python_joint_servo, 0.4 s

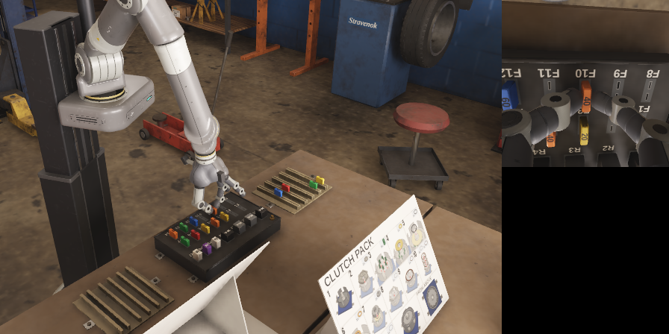R joints 38 42 19 129 -37 14 -57, 446 -107 70, 5 10 -99, 44 89 11, 7, tips 0 -15 175, 30 97 176, 0 15 177, -30 104 172. Torso joints 908. Base. Camera 878 -1318 983, -21 83 -52, 97 26 2
arm.servo_j([0.663, 0.738, 0.340, 2.246, -0.653, 0.243, -0.996])
arm.gripper.move(0.007)
arm.move_thumb(0.000, -0.015, 0.175)
arm.move_index(0.030, 0.097, 0.176)
arm.move_middle(0.000, 0.015, 0.177)
arm.move_ring(-0.030, 0.104, 0.172)
torso.move(0.908)
base.move(0.000, 0.000, 0.000)

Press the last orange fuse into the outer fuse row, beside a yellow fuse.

arm.servo_j([0.711, 0.678, 0.406, 2.263, -0.638, 0.309, -1.032])
arm.move_thumb(0.000, -0.015, 0.174)
arm.move_ring(-0.030, 0.105, 0.172)
